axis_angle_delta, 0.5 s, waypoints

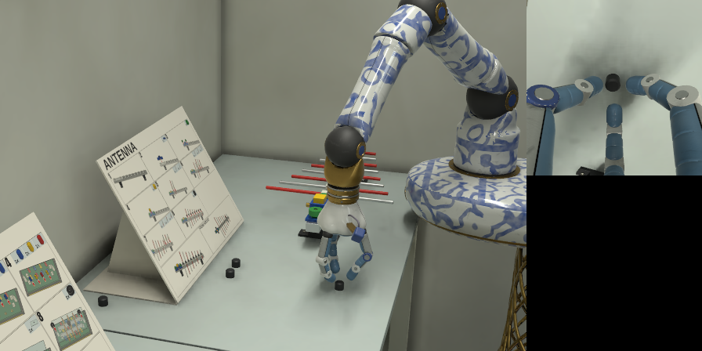R 309 443 38, -1 -1 -100, 100 0 -1, 28, tips 0 -22 146, 19 11 146, -19 11 147. Base. Camera 80 1830 713, 25 -91 -33, -96 -27 2

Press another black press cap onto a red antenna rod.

position: -0.1 0.0 -2.0; rotation: 0.89 -0.44 0.07 0.3; gripper: 2.8; thumb: 0.0 -0.1 0.0; index: 0.0 0.0 0.0; middle: 0.0 0.0 0.0
base: 0.0 0.0 0.0
